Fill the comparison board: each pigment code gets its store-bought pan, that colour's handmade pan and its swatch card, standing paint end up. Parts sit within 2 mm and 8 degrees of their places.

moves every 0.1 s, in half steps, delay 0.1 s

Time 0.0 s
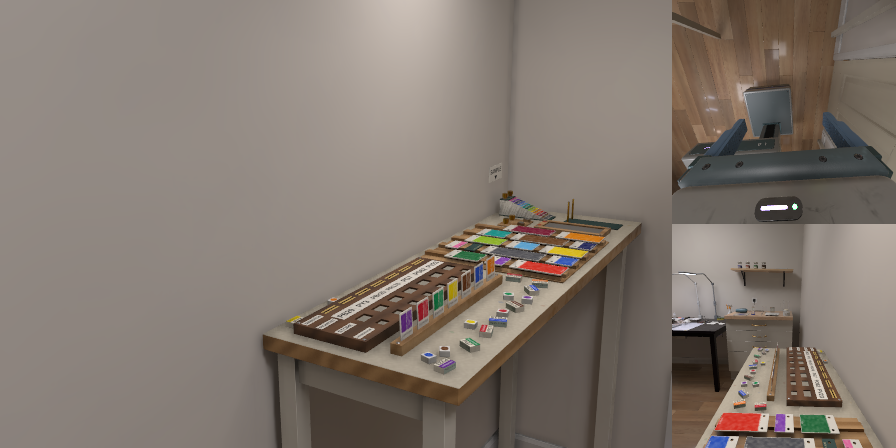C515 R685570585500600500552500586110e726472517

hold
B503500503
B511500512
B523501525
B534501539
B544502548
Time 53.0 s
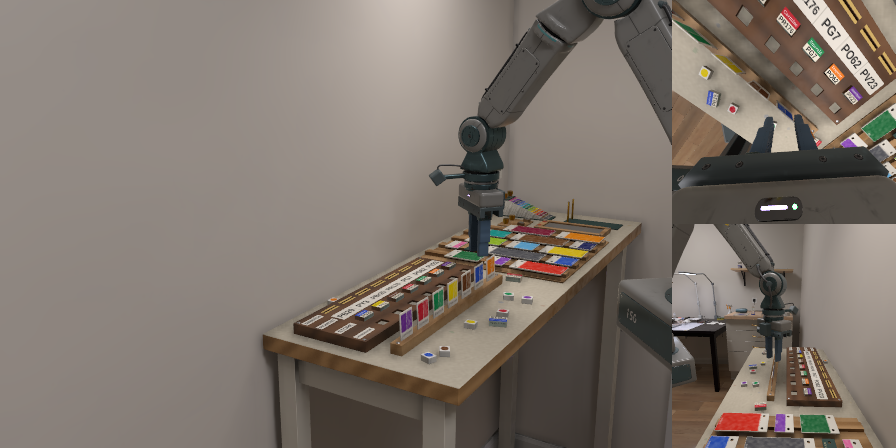C515 R568608589499600500488500599029e609484546

R542578486499536498500
R516558495
R504530499
R500512500500500500500
hold
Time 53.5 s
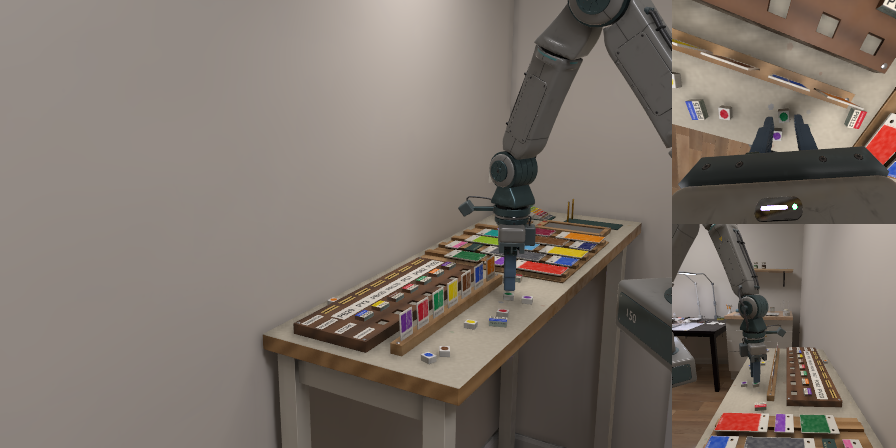C515 R579623585500600500520500598029e605488550

R499500498
hold
hold
hold
R500506500
R500514500
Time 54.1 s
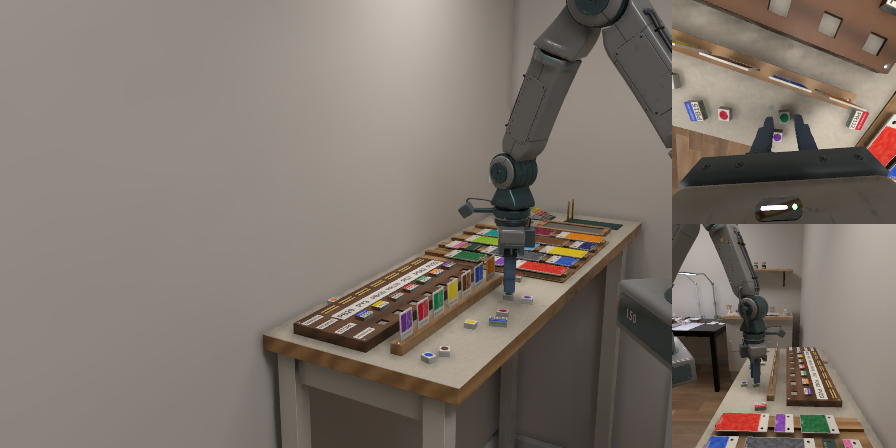C515 R579624585500600500521500598029e605488550

R498518501
R498516501
R500510500
R500506500
hold
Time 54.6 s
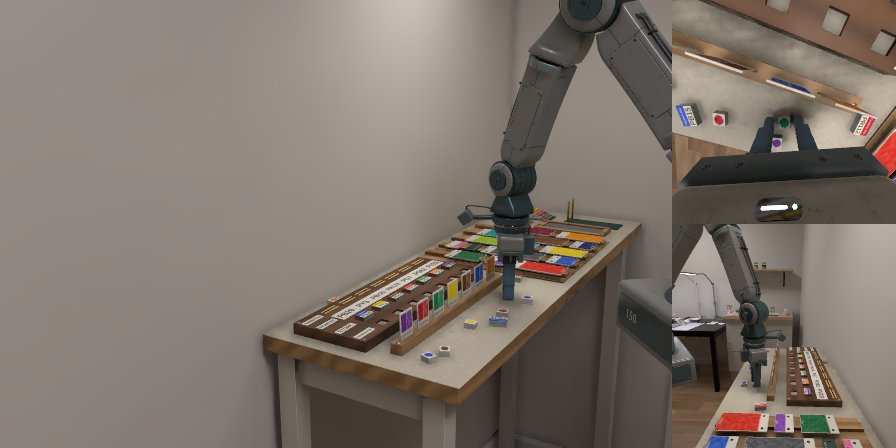C515 R578628585500600500520500598029e603490553

hold
hold
R502500499500500500484
hold
R500500500
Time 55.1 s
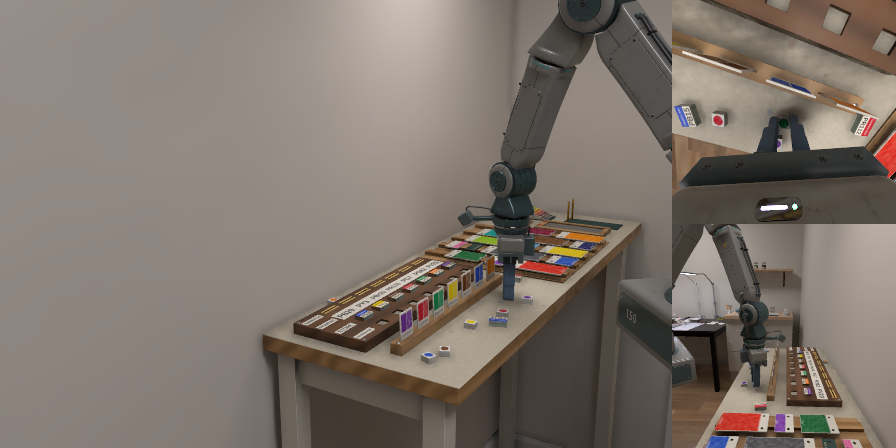C515 R579628585500600500520500598017e602490553

hold
R500494500500500500495
R500486500
R500466500
R500440500
R488422504502486499500
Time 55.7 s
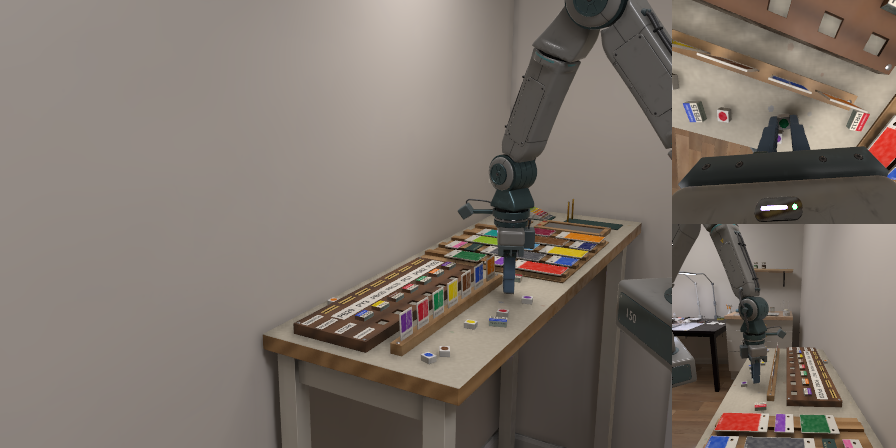C515 R579623585500600500520500598017e604488551

R469422509502466499500
R442440516500442500500
R420466523500418500500
R407488526500402500500
R401498525500398500500
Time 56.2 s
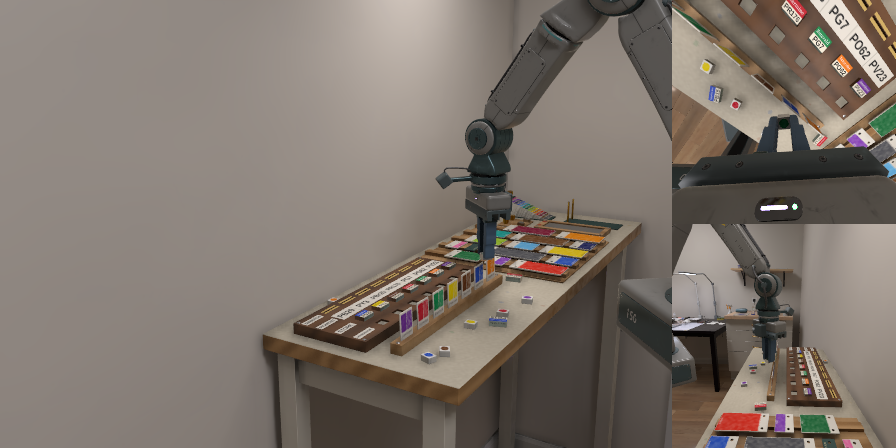C515 R565608589500600500471500596017e610484546

R411506522500408500500
R430518517500428500500
R454538512500454503500
R479558506500478503500
R496560501
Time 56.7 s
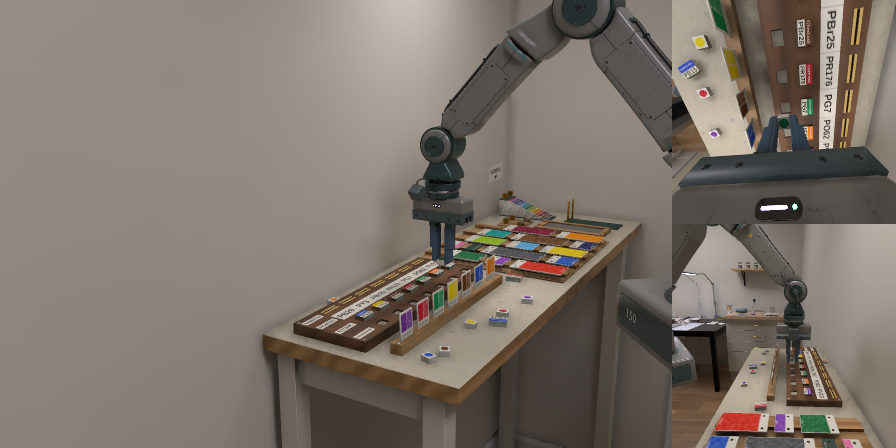C515 R546613593500600500419500559017e600493556

R500544500
R500522500
R503508500
hold
R500500500
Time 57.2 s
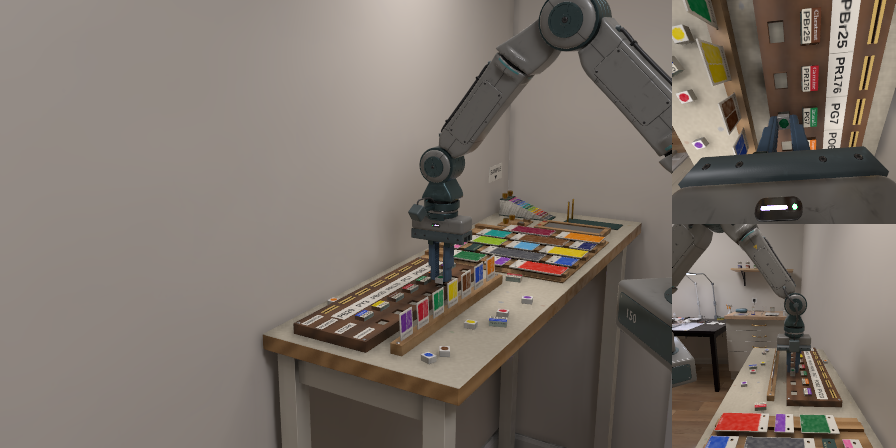C515 R547621593500600500418500558017e596498559

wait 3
R500504500
R500508500
R500510500
R500510500
R500508500
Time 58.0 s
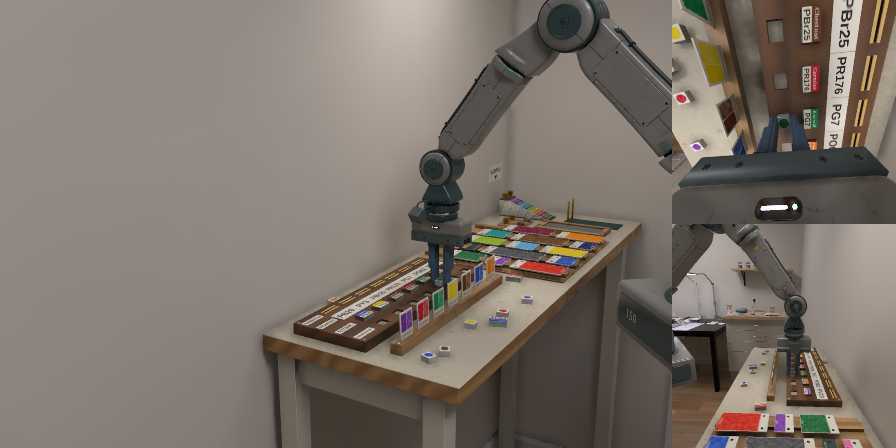C515 R546623593500600500418500558017e595498560

R500506500
hold
hold
R500502500500500500515
hold
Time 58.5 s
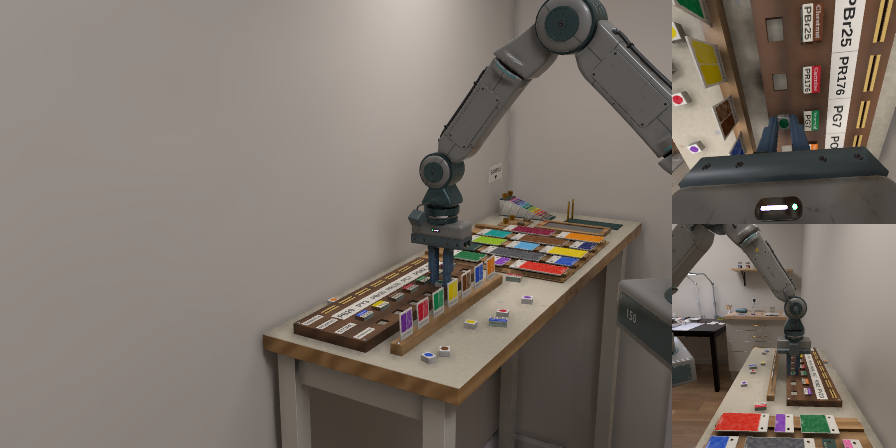C515 R546624593500600500418500558017e595499560

hold
hold
R500498500
R500490500
R500476497
R510446487500498500500
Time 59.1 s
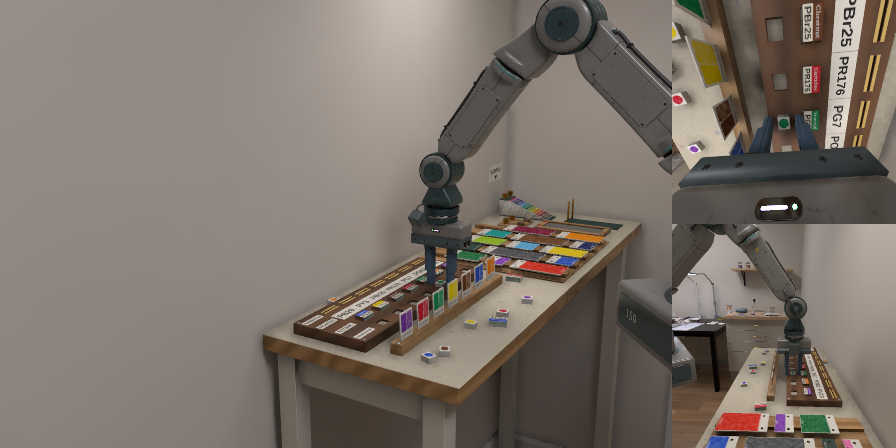C515 R546624593500600500418500558032e595499560

R522422473500496500500e543448455
R547422442500492500500
R569442413500486500500
R584488396500484500500
R584534396500484500500
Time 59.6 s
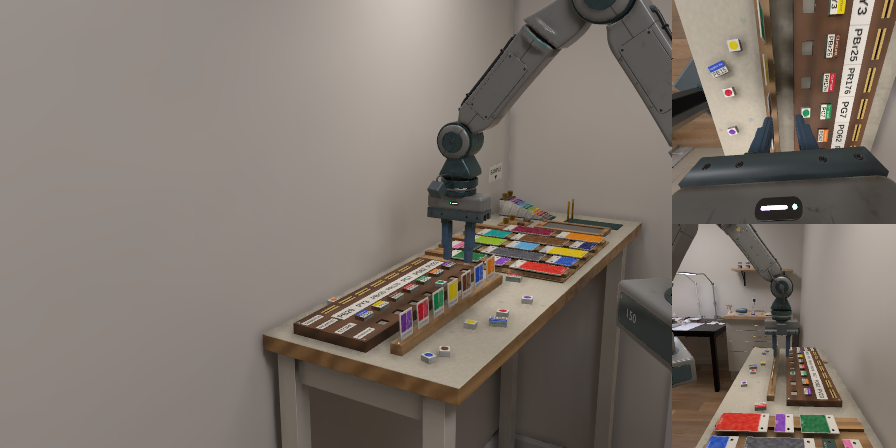C515 R555607582499600500415499553032e608485548

R566570415499486498500
R545580443499490498500
R524564472
R508538491
R502516499
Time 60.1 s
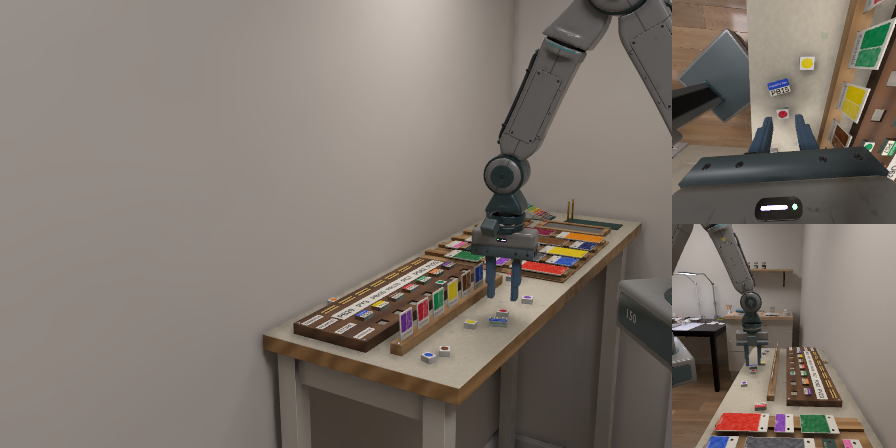C515 R571622563500600500410500544032e608485544

hold
hold
hold
hold
R498506501
R498512501
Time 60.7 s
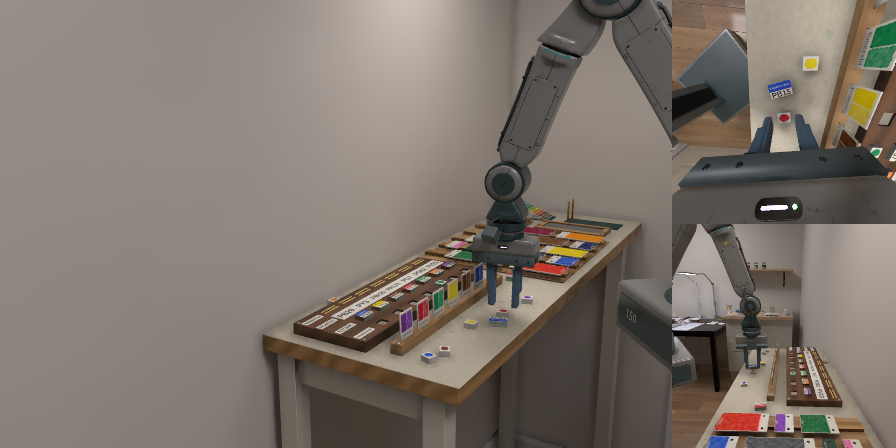C515 R571624563500600500410500544032e606486545

R500516500
R500516500
R500512500
hold
R500502500
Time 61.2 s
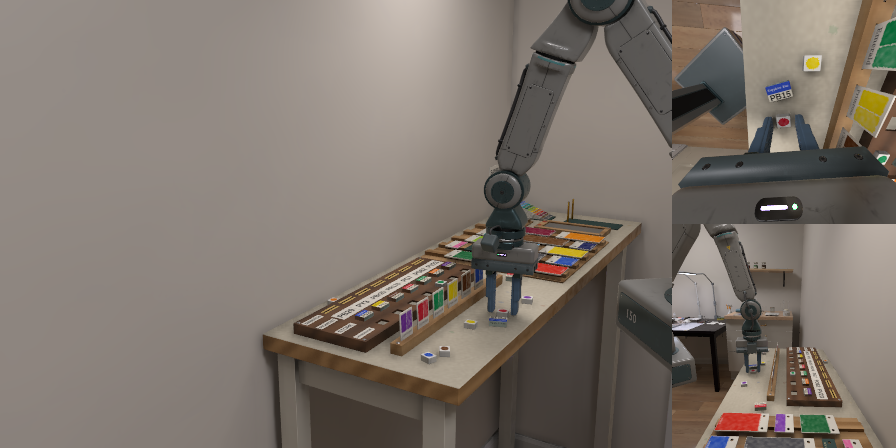C515 R571628563500600500410500544032e603488547

hold
hold
hold
R500500500500500500484
hold
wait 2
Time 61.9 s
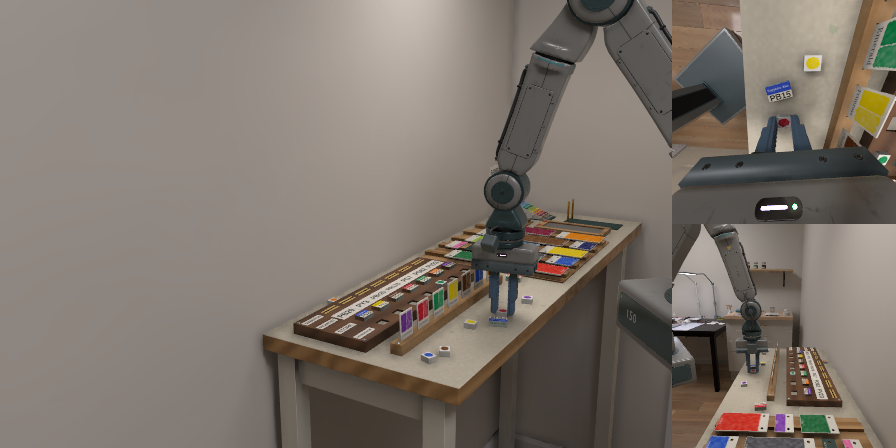C515 R571628563500600500410500544020e603488547

R500494500500500500495
R498484501500502500500
R489462506500518500500
R472434516500542500500
R455418527499568498500
R441420535499592498500
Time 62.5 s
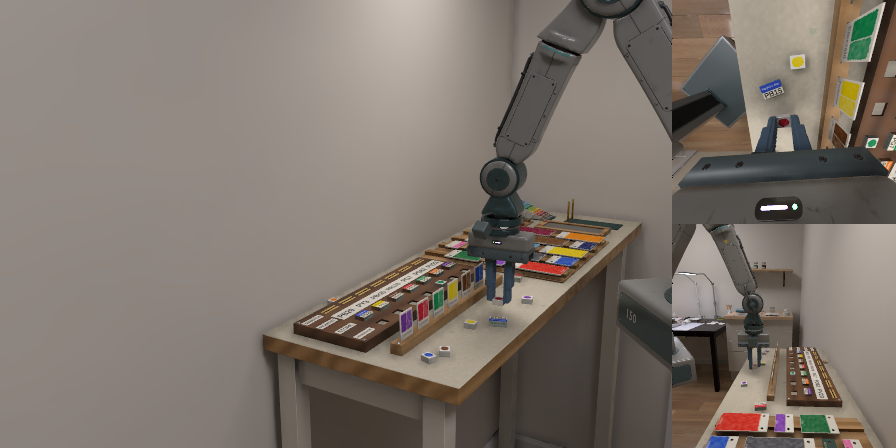C515 R568620565500600500418500557020e607484543

R430442540502606499500
R429472541502610499500
R429492541500610500500
R429500541500610500500
R435504539500600500500
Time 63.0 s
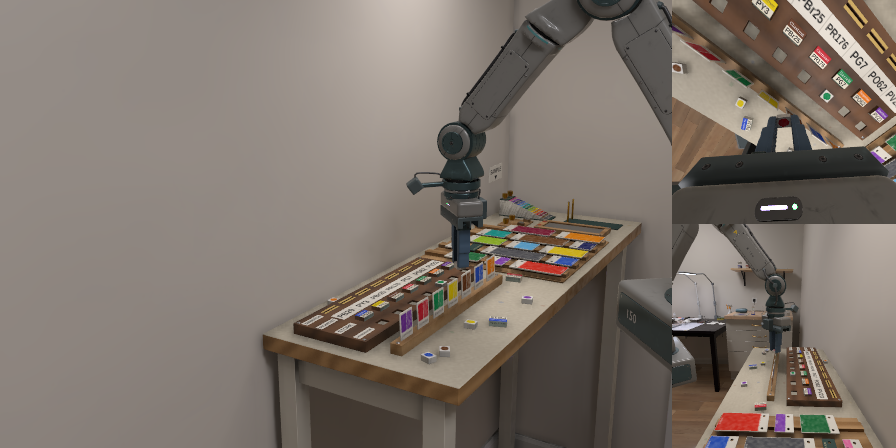C515 R550607575500600500496500600020e601486538

R446514531500584500500
R464534522500558500500
R483558510501530502500
R495564504
R500548500
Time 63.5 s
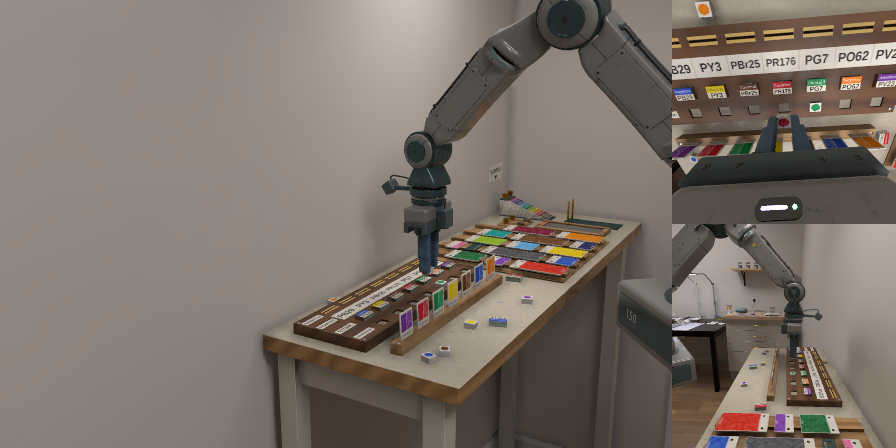C515 R538614582500600500557500582020e588496539

R500524500
R500508500500500500500
R502502499
hold
hold
